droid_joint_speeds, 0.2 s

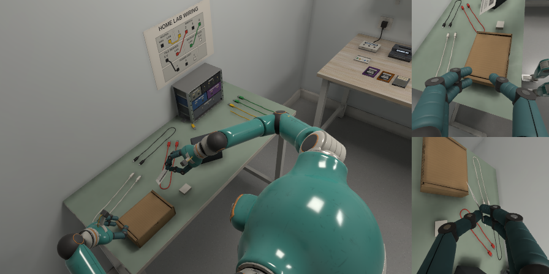R joints 52 53 -42 123 35 -64 70, 535 -97 167, 70 39 -60, 68 -13 72, 0, tips 0 -4 144, 12 6 146, -12 9 145. L joints 49 38 -9 81 81 -88 23, 563 179 129, 16 -69 -70, -98 -6 -16, 30, tips 0 24 146, 12 -23 146, -12 -22 146. Torso joints 474. Base. Camera -73 433 1077, 44 -56 -70, -84 -54 -9

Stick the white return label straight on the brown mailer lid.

[0.36, -0.65, -0.37, -0.48, -0.18, 0.08, 0.01, 1.00, 0.000, 0.000, 0.000, 0.000, 0.000, 0.000, 0.000, 0.000, 0.000, 0.00, 0.00, 0.00, -0.01, 0.00, 0.00, -0.01, 0.76, 0.000, 0.000, 0.000, 0.000, 0.000, 0.000, 0.000, 0.000, 0.000, 0.002, 0.000, 0.000, 0.00]
